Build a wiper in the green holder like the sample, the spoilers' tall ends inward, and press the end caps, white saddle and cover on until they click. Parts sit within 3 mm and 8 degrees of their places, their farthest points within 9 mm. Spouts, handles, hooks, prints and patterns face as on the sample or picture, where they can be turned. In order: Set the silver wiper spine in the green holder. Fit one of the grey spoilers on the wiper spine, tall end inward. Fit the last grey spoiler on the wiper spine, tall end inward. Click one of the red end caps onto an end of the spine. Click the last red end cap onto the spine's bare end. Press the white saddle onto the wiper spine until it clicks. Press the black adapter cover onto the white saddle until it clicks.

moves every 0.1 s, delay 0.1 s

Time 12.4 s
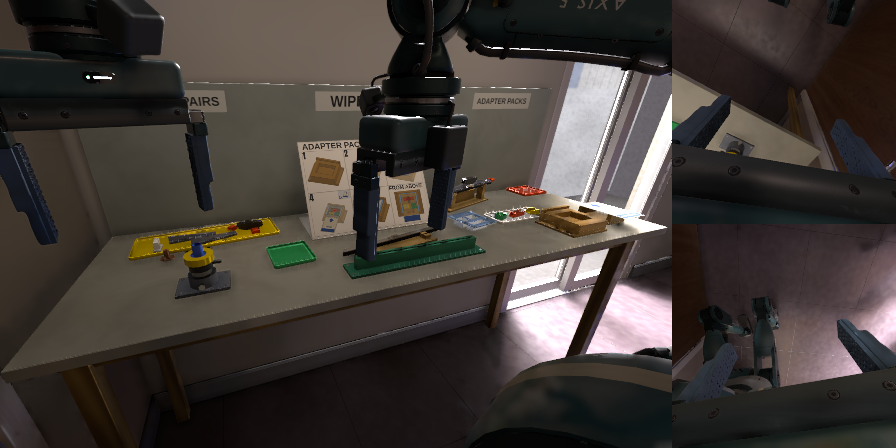C523 R520537323501600499578500562110e589495298 L456526312500600500422500437110e440486239 E461523

hold
B502499497
B507496490
B514492481
B521487470
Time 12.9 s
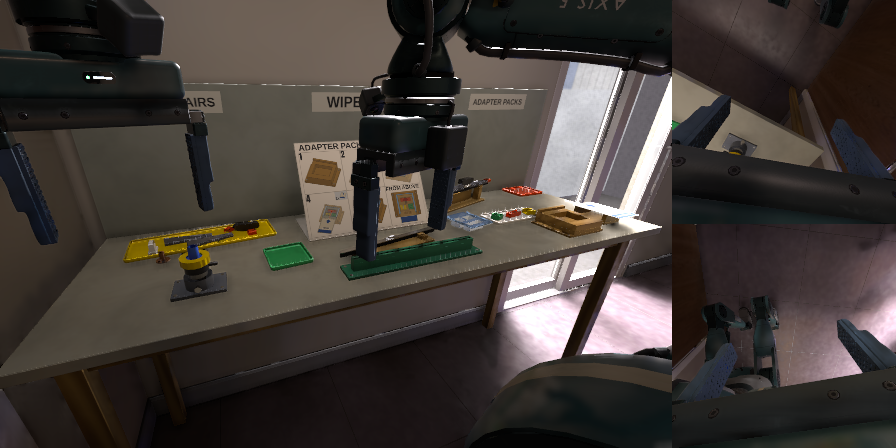C523 R520537323501600500578500562110e589495298 L456526312500600500422500437110e440486239 E461523

B527482461
B533478452
B539475443
B544471436
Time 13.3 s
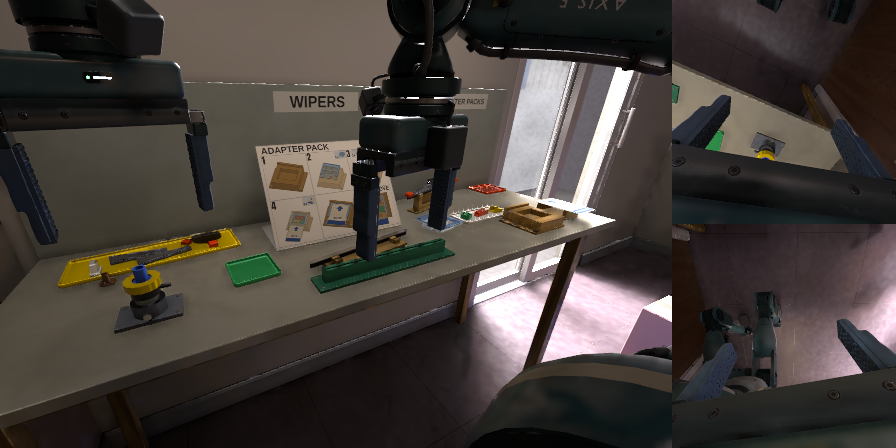C523 R520537323501600499578500562110e588495297 L456526312500600500422500437110e440486236 E461523

B548468430
B551465425
B554463420
B556462417
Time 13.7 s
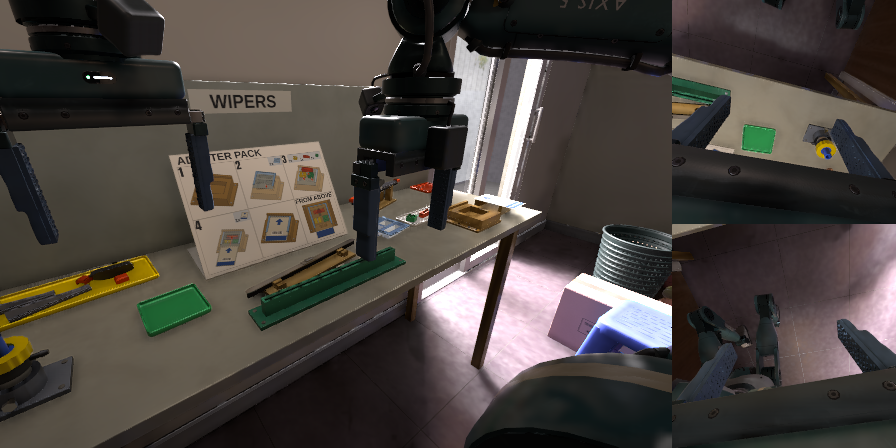C523 R520537323501600499578500562110e587495297 L456526312500600500422500437110e440486234 E461523

B556461416
B556461415
B556461416
B555462418
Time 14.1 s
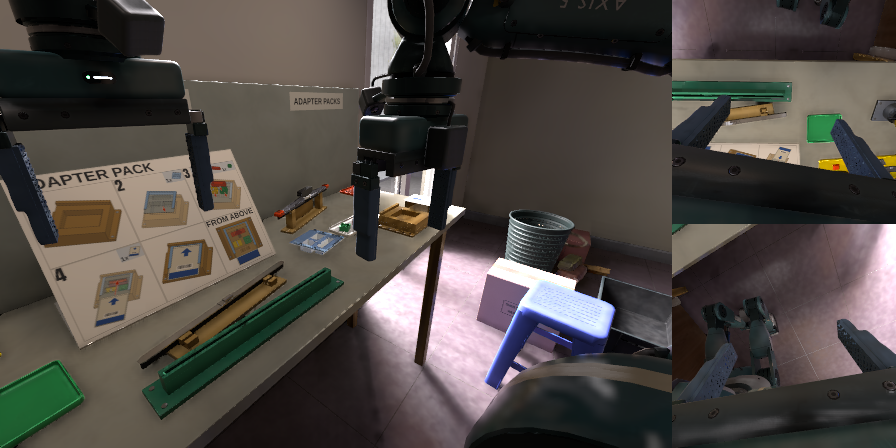C523 R520537323500600499578500562110e587495297 L456526312500600500422500437110e440486234 E461523

B553464422
B550466426
B546469432
B542472438
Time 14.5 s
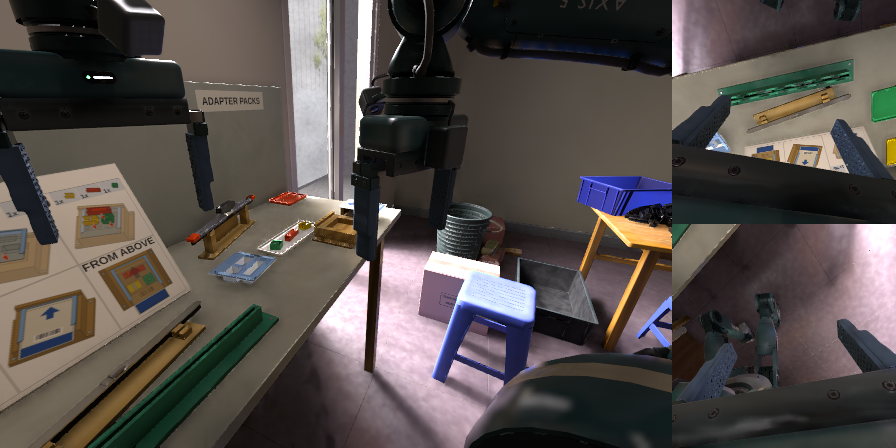C524 R520537323500600499578500562110e588495297 L456526312500600500422500437110e440486235 E461523

B537476446
B532480454
B525484463
B519488473
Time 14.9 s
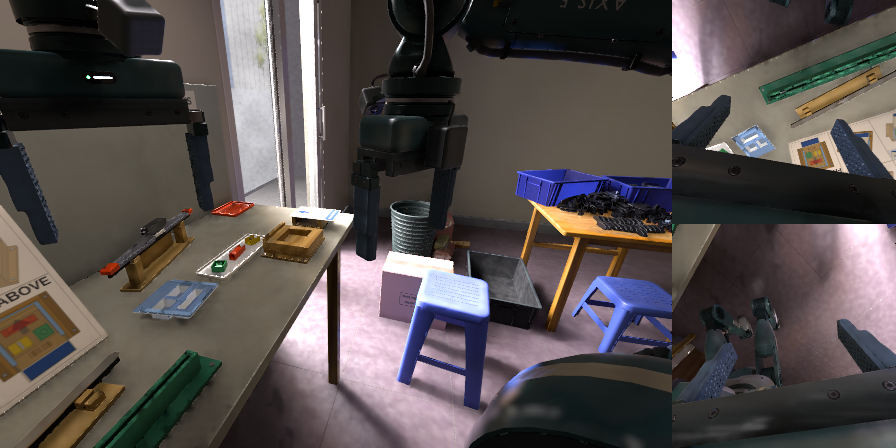C524 R520537323500600499578500562110e588495297 L456526312500600500422500437110e440486237 E461523

B512493483
hold
hold
hold
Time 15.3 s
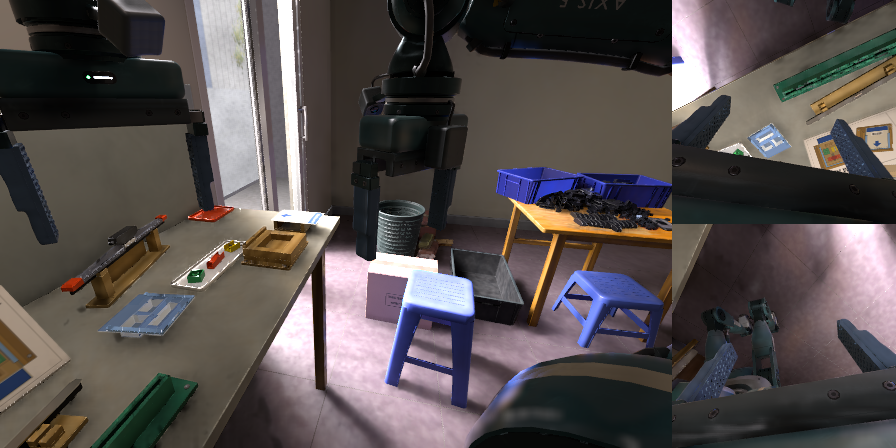C524 R520537323500600499578500562110e589495298 L456526312500600500422500437110e440486239 E461523

hold
hold
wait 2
E507501
E527502
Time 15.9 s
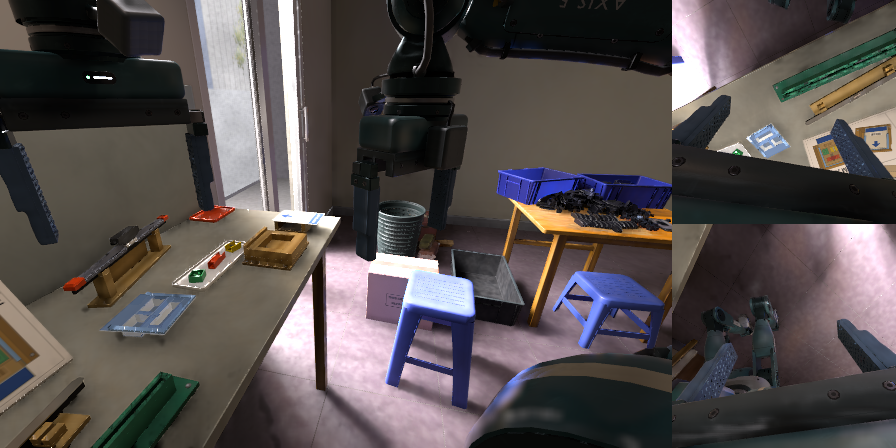C523 R520537323501600499578500562110e589495298 L456526312500600500422500437110e440486239 E461523

E558505
E592508
E622510
E644512
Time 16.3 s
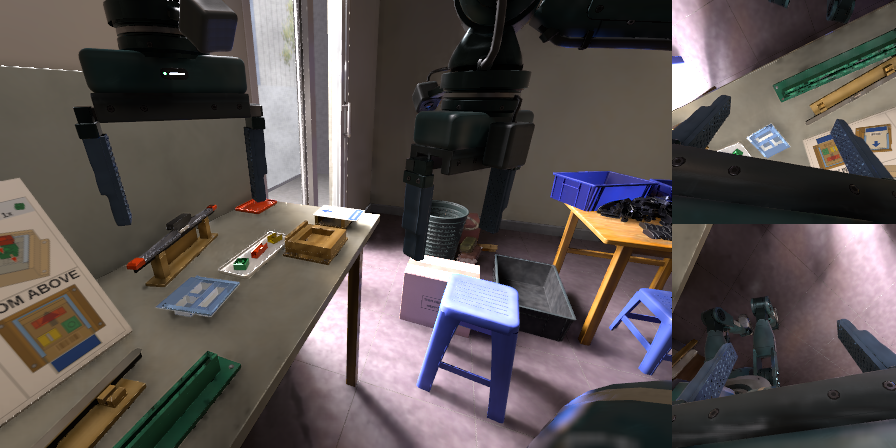C524 R537537318500600499588500547110e601494280 L472526319500600500412500453110e443486251 E472524

E655513
E654513
E641512
E617510
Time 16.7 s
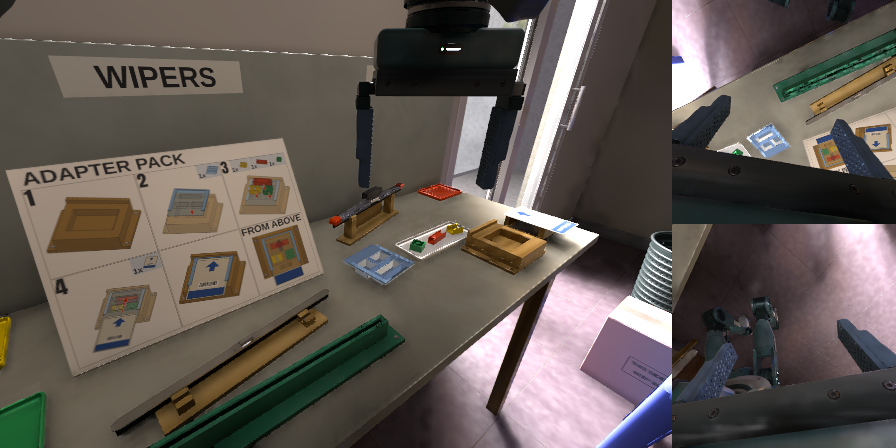C527 R584535280500600499599500487110e614493213 L531525318500600500401500512110e468484280 E507527

E585508
hold
hold
hold
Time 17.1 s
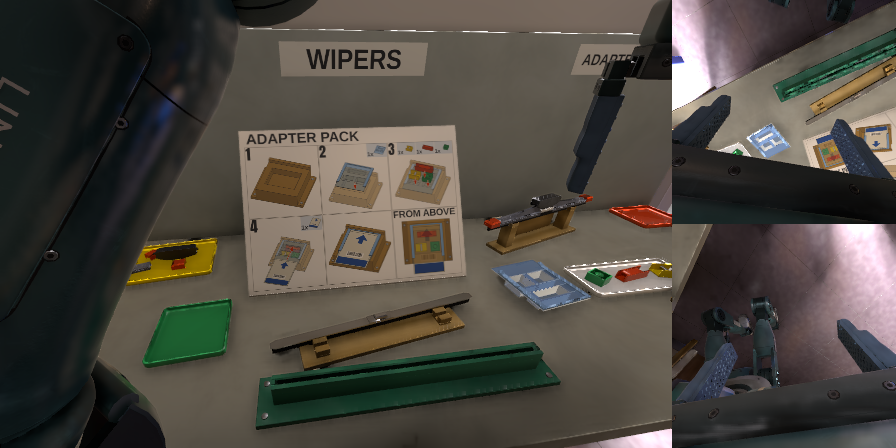C530 R598535242500600499585500448110e598492168 L566524298500600500414500552110e492483289 E531529

hold
hold
hold
hold
L496506505500502500460
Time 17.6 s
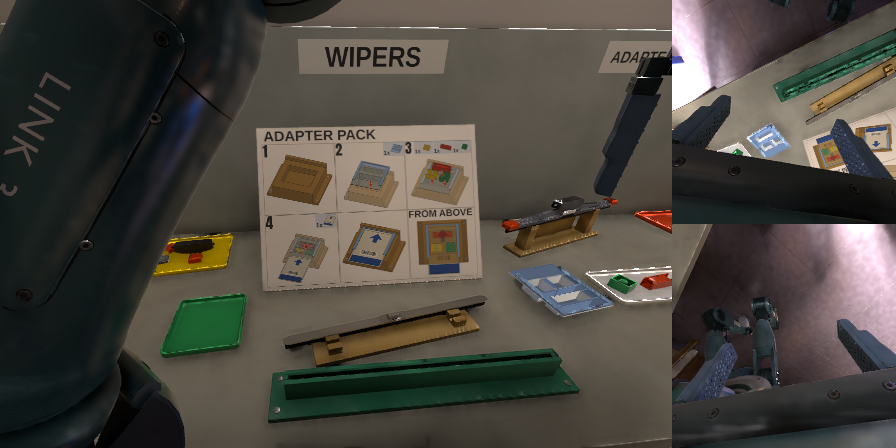C530 R599534239500600499584500446110e597492165 L568524296500600500416500554110e494483289 E533529

L492513511500506500460
L485523520500510500460
L479532527500514500460
L474540533500517500460
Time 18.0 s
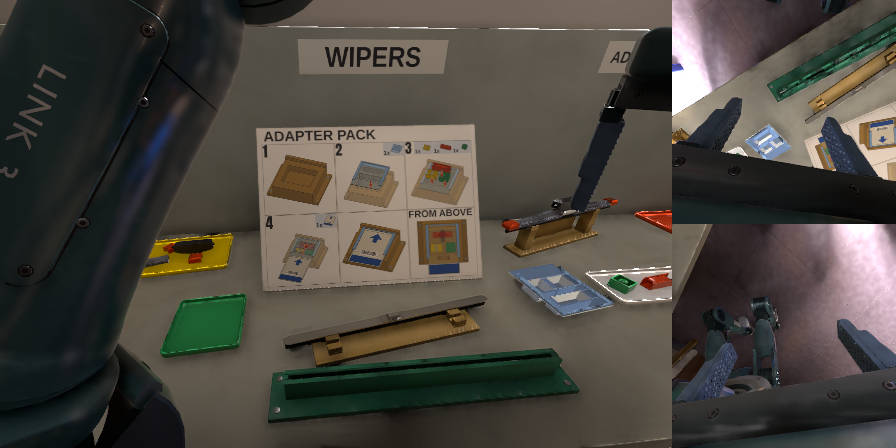C530 R599534239499600499584500445110e597492165 L563531302500600500422500562083e490483293 E533529

L472543536500518500460
L471545538500519500460e471519543
L471544538500519500500e471527545
L471545538500519500500e472531542
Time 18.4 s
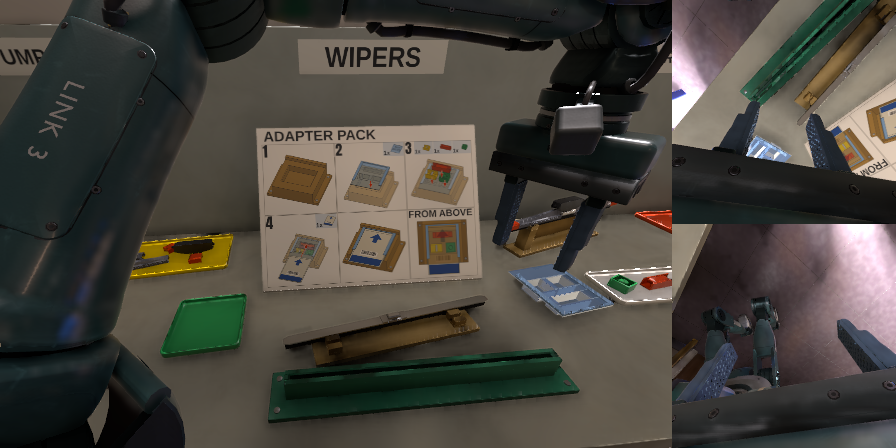C530 R599535239499600499584500446110e597492165 L552549317500600500441500581047e478487309 E533529

L471544537500519500500e473533537
L473541534500518500500e474534533
L476537531500516500500e477533528
L482528523501512500500e484524518
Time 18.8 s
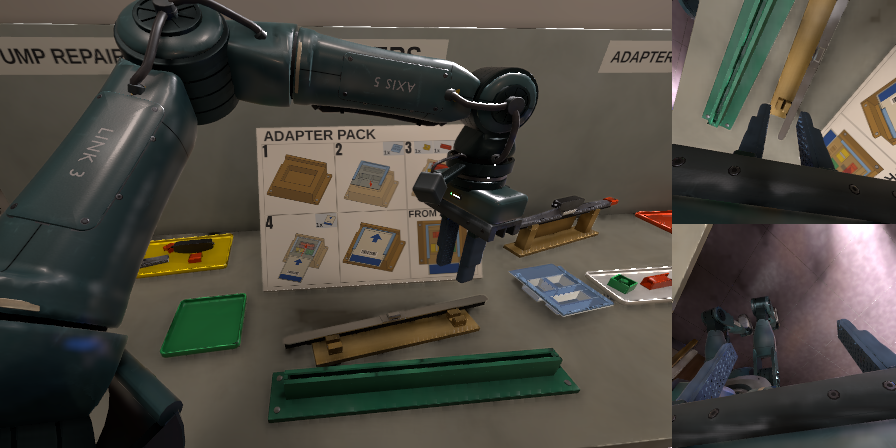C530 R599534239499600499584500446110e597492165 L540566332500600499464501593030e466501325 E533529

L488518515501508500500e490513509
L494508507
hold
hold
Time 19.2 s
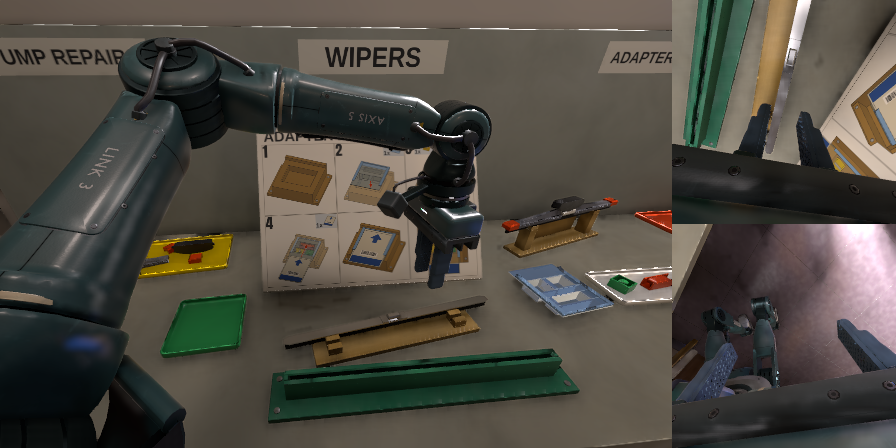C530 R599535239499600499584500445110e597492165 L536573338501600500474500597030e461508330 E533529

hold
L495505498
L489512496500500501500
L481521494
L477526492
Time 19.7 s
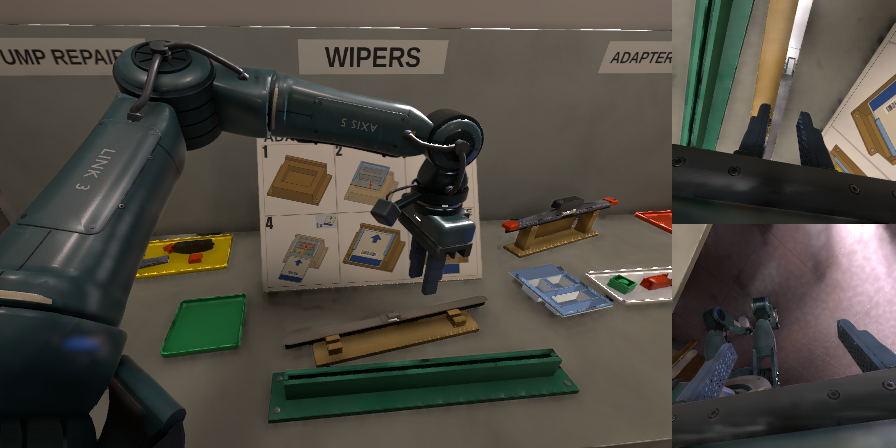C530 R599535239499600499584500445110e597492165 L533576336500600500474500597030e459508330 E533529

L477527492e480516507
L481526493499500501500e484518508
L489522496
L496517499
